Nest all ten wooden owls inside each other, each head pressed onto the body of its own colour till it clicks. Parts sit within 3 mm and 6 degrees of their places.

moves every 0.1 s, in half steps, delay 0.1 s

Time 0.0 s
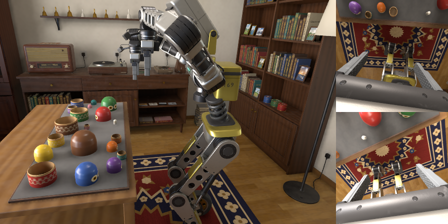C521 R459570556500600500496500600110e484526623 L481549486500600501497499600110e511508422

hold
B500500498
B500500493
B500500485
B501500478
B501500471
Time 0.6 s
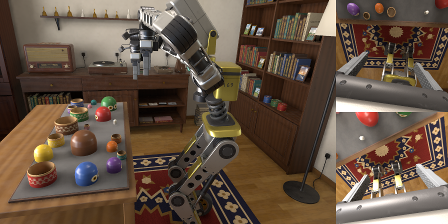C521 R460570559500600500500500600110e486526625 L480549488500600501500499600110e509508423

B501500464
R501500502 B500500457
L501500502 B501500451
B501500446
B501500441
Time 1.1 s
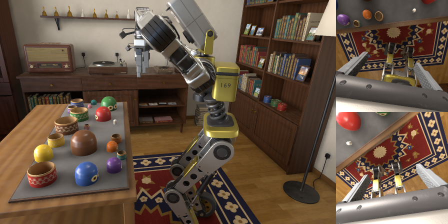C521 R466570574500600500516500599110e501526634 L474549501500600501516499599110e493508431

B501500436
B501500431
R501500502 L498500501 B501500427
B502500424
B502500422
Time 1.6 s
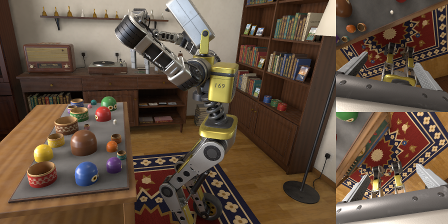C521 R481570596500600500541500591110e529526644 L469549523500600501541499591110e470508450

B502500420
B501500419
B501499418
B501499418
B502500419
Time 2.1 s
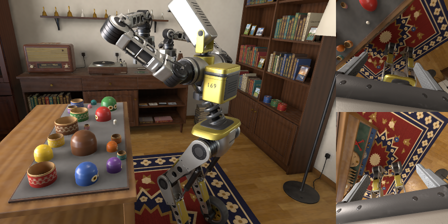C521 R505570616500600500567500574110e565526647 L471549550501600500567499574110e450508480

B502500421
L500500500 B502500423
B501500425
B501500428
B501500432
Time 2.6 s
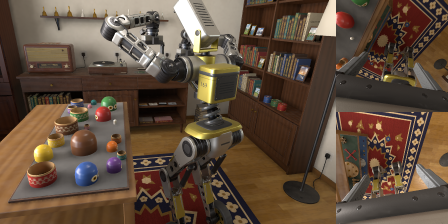C521 R533570628500600500586500551110e600526639 L481549575501600500586499551110e439507514

B501500437
B501500442
L499500498 B501500447
B501500453
B501500460
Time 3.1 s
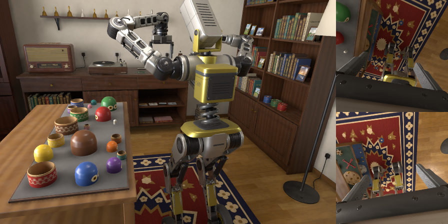C521 R555570630500600500595500530110e625526625 L493549590501600500595499530110e439507542

R497500499 B501500466
B500500472
B500500479
B500500487
R498500501 L497500499
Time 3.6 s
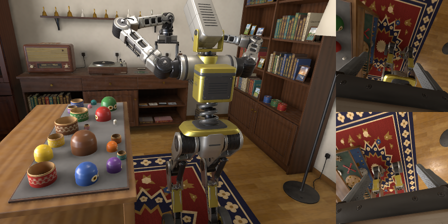C521 R566570629500600500598500519110e635526616 L500549597501600500598499519110e441508556

hold
hold
hold
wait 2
L501500502501500497500
L505502507503500497500
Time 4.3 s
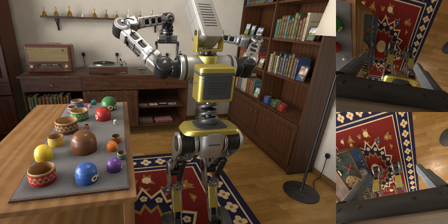C521 R566570629500600500598500519110e636526615 L500549597501600500598499519110e441508557

L508504510505500496500
L511504511506502493500
L510504515507502491500
L514506518508500488500
L517506521509502486500
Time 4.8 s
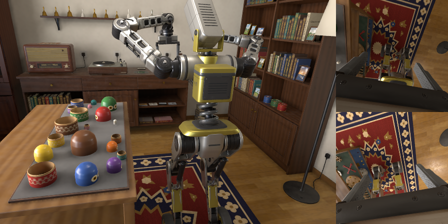C521 R566570629500600500598500519110e636526615 L502549600507600505598493518110e440509557

L518504525513502484500
L520502529515502483500
L522502530516502481500
L524500534518502480500
L526496535519502478500
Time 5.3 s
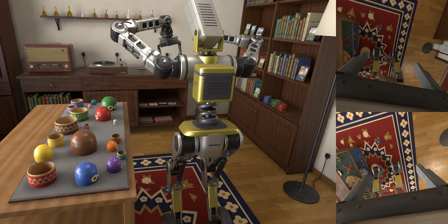C521 R566570629500600500598500519110e636526615 L507550607522596517596476514110e438513558

L527492537521502477500
L525488537523502476500
L526484539526504473500
L526478539528504472500
L524472540530502471500
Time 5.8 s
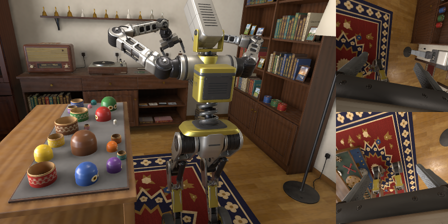C521 R566570629500600500598500519110e636526615 L515548617543583535588452504110e434519558

L523468538531502471500
L520462535533504470500
L515456533535504469500
L512448530537504468500
L508442525539504468500
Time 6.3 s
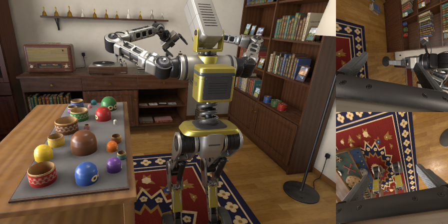C521 R566570629500600500598500519110e636526615 L521538628564554555571431484110e430527555

L503438518540502470500
L497434510542502469500
L492432501543504468500
L484430493546504469500
L478428483549502470500
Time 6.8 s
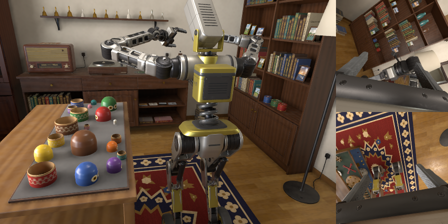C521 R566570629500600500598500519110e636526615 L521521632576508565548426453110e426535551

L476428471549504470500
L471430460549506470500
L472434451549508470500
L485442444546514469500
L510452443538530466500
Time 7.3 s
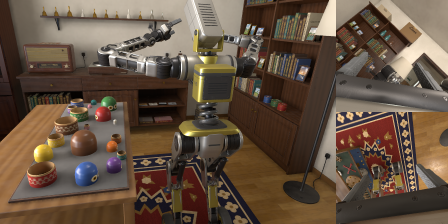C521 R566570629500600500598500519110e636526615 L514501622574459553526445421110e423542545

L542466447523552465500e514516570
L562482455509568469500e528520599
L563494458502574473500e539526607
L557498452499578477500e546534602
Re500500500 L546504448500580478500e555540597
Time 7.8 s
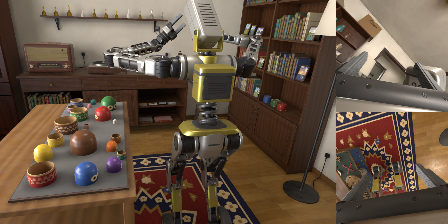C521 R566570630500600500598500519110e636526615 L524494608570429507469461414110e429547563

L532510445500580478500e564546589
L519514445502582478500e567558579
L504510445502584478500e580566572
L480496448501590474500e584568562
L444478460497598469500e590570549
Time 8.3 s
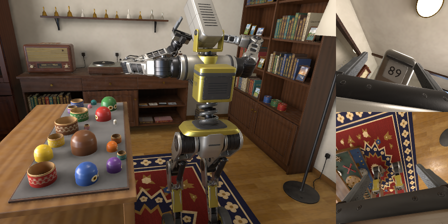C521 R566570630500600500598500519110e636526615 L532496593539417460410474464110e447561587

L410466477497602465500e594572537
L378470496503602458500e594568526
L353488502513596450500e592564516
L332510488528578444500e575550505
L323532453543552440500e543528500
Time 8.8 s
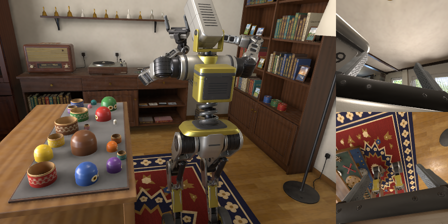C521 R566570630500600500598500519110e636526615 L505490588463419455416508554110e472580596

L327552413551528439500e517510500
L341572390556512440500e496498500
L363590384557504443500e487492499
L386606390559502447500e485492499
L411618397560500451500e485490499
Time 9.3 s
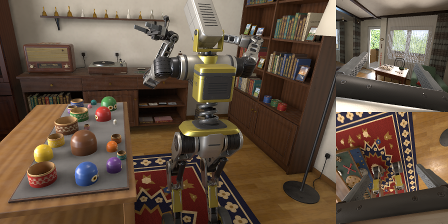C521 R566570629500600500598500519110e636526615 L460506565420479444441512580110e476584595

L435618409558496456500e485486499
L453604424551494459500e477480502
L464582435537492462500
L467556444522490463500
L469540448513492463500
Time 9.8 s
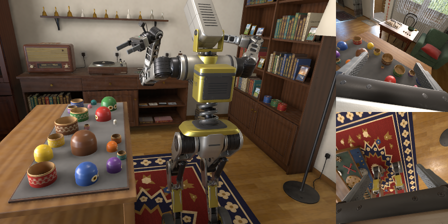C521 R566570629500600500598500519110e636526615 L442536542426540446440497580110e471581595

L470532451509496462500
L473530453507498463500
L476534456508502465500
L478538459508506467500
L479540463510506466500
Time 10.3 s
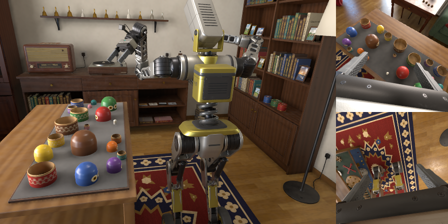C521 R566570629500600500598500519110e636526615 L434547530449569449439512578110e465570597

L481544469511508468500
L485548473513510472500
L489548478515510473500e484466498
L492546484516512475500
L492546490515514477500
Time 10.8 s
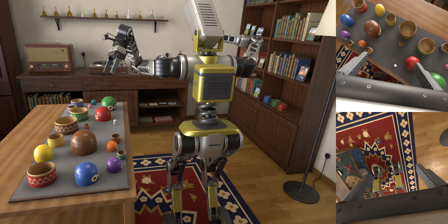C521 R566570629500600500598500519110e636526615 L430559522469587462450519584110e458560595

L493548494515512479500
L497546497515512479500e490474495
L499542498514512482500e491472493
L500540500515512483500e489478494
L500538504514512486500e491482493
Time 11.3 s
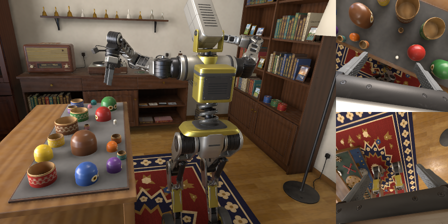C521 R566570630500600500598500519110e636526615 L428572520485596479465515592110e455553594

L500536506513510489500e493484494
L500532506513510489500
L500528506512510491500
L501524508510508494500
L503520507509506495500
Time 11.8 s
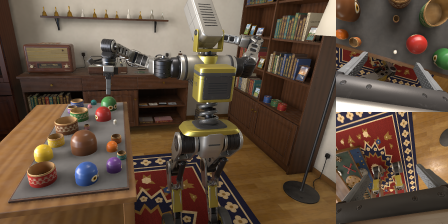C521 R566570629500600500598500519110e636526615 L428582522495600492476506597110e452549592

L502518506508506493500
L502514506507504495500
L502510506506504498500
L501506504e502488499
Le502490499
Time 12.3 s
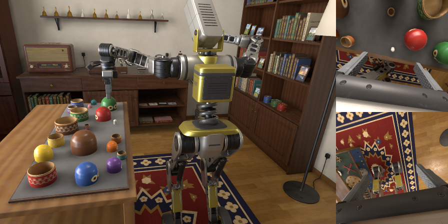C521 R566570629500600500598500519110e636526615 L429587524499600500481500598110e451547591

L500500500499500498500
hold
hold
L506520504500500500460e511492506
L514544508500500500460e520488512
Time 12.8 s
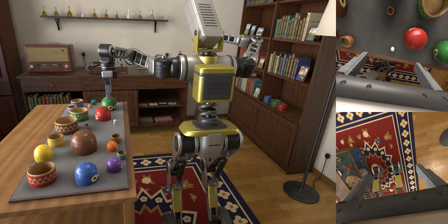C521 R566570629500600500598500519110e636526615 L429587524500600500481500598110e451546591

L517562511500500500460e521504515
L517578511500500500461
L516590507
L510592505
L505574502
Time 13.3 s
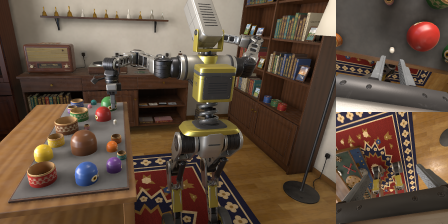C521 R566570630500600500598500519110e636526615 L433606526501600500481500598031e456549594

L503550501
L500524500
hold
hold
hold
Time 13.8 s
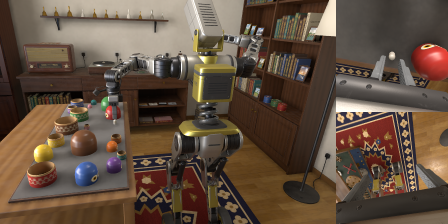C521 R566570629500600500598500519110e636526615 L434618526500600500481500598031e456554594

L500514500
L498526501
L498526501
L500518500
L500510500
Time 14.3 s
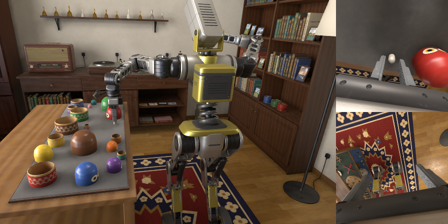C521 R566570629500600500598500519110e636526615 L433622526500600500481500598031e456556594

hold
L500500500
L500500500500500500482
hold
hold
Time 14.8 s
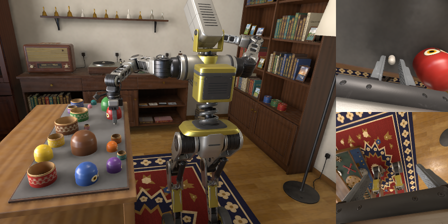C521 R566570629500600500598500519110e636526615 L433623526500600500481500598029e456556594

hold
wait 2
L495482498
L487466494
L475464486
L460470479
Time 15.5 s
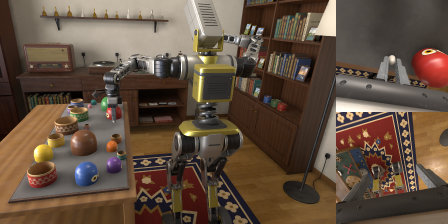C521 R566570629500600500598500519110e636526615 L432619526500600500481500598016e455555594

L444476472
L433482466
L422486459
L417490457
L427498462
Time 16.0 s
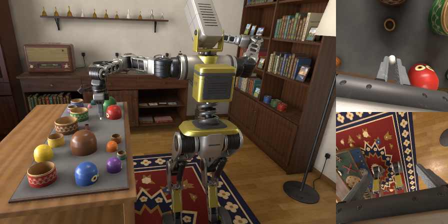C521 R566570630500600500598500519110e636526615 L416613517501600500481500598016e443553584

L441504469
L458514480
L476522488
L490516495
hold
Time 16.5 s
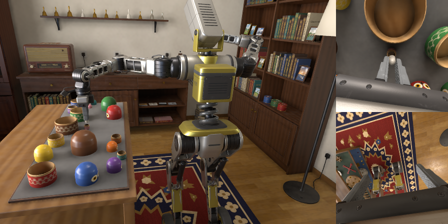C521 R566570629500600500598500519110e636526615 L402615510501600500481500598016e435554574

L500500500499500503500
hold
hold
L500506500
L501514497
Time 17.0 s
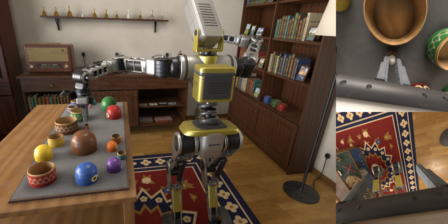C521 R566570629500600500598500519110e636526615 L401616510500600500481500598016e435555574

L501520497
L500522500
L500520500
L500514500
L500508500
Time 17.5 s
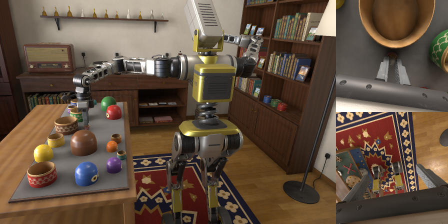C521 R566570629500600500598500519110e636526615 L401621509500600500481500598016e435556573

hold
hold
L500500500501500502511
hold
hold
